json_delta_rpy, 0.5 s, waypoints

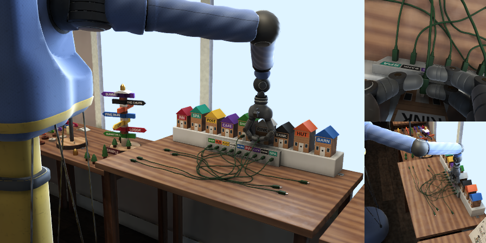R 753 -698 108, -1 1 -100, 26 97 0, 4, tips 0 -15 159, 15 11 159, -15 12 160. Base. Camera -1038 -843 649, 93 27 -25, 28 -96 0

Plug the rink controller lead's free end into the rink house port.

{"arm": {"position": {"x": 12.9, "y": -4.7, "z": 0.6}, "rotation": {"roll": -0.1, "pitch": -0.1, "yaw": -0.1}, "grip": 0.00, "thumb": {"thumb_x": 0.0, "thumb_y": 15.4, "thumb_z": -10.1}, "index": {"index_x": 0.0, "index_y": -11.7, "index_z": -6.8}, "middle": {"middle_x": 0.0, "middle_y": -14.0, "middle_z": -8.0}}}
